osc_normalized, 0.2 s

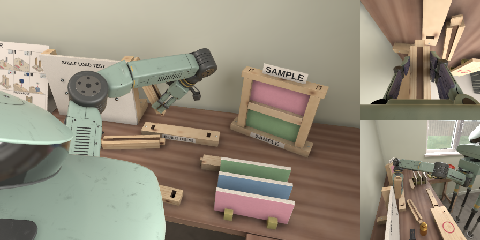R 813 -81 138, 21 62 -76, -98 17 -14, 43. Base. Camera -24 -234 708, 79 8 -61, 9 -100 -2

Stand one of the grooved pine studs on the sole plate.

[-0.059, 0.077, -0.078, 0.221, 0.063, 0.033, 0.44, 0.000, 0.000, 0.000]
